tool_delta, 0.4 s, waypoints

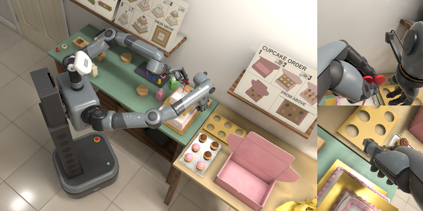R 368 1435 1073, -38 88 29, 71 47 -52, 0, tips 67 95 79, 27 81 105, 6 85 111, -16 79 105. L 285 1298 1103, 64 62 -46, -59 0 -81, 0, tips 17 -37 124, 24 -53 125, 6 -53 125, -13 -42 57. Base. Camera 1632, 8 81 58, 100 -10 0

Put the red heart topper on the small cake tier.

R500500500t499500500i500499499m500500500r500500500 L490504509501500499500t501489496i499507497m500505497r500501501 B500500500
